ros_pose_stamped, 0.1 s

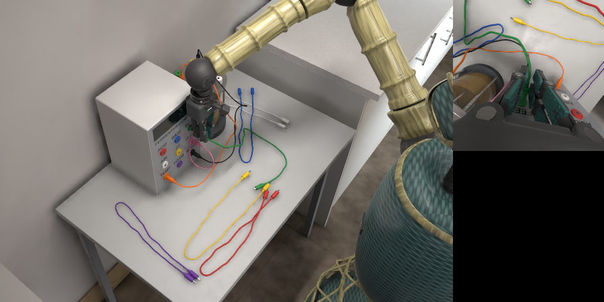R 717 -121 196, -1 0 -100, 34 94 0, 13. Base. Camera 357 805 1283, 19 -62 -76, -95 -31 2
pose: {position: {x: 0.7168, y: -0.1210, z: 0.1964}, orientation: {x: -0.175, y: -0.985, z: -0.001, w: 0.004}}
gripper: {position: 0.0126}
base: {forward: 0.0000, left: 0.0000, turn_left: 0.000}

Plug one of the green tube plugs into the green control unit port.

pose: {position: {x: 0.7291, y: -0.1255, z: 0.1966}, orientation: {x: -0.176, y: -0.984, z: 0.000, w: -0.014}}
gripper: {position: 0.0000}
base: {forward: 0.0002, left: 0.0000, turn_left: 0.000}
